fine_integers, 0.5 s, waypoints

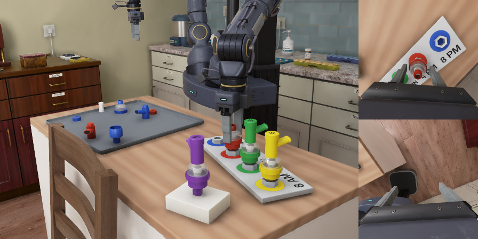R 351 -293 237, 0 0 -100, 0 -100 0, 110. L 255 719 72, 0 0 -100, -72 -70 0, 59. Base. Camera 620 1621 421, -23 -93 -30, -97 25 -3
35109,-29301,23676,31401,-27,-6,11000,25492,71925,7197,28919,-12189,-4,5906,0,0,0

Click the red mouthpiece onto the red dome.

35138,-29365,23649,31405,-27,8,11000,29837,68743,14197,28986,-12257,-9,5905,-12,33,1
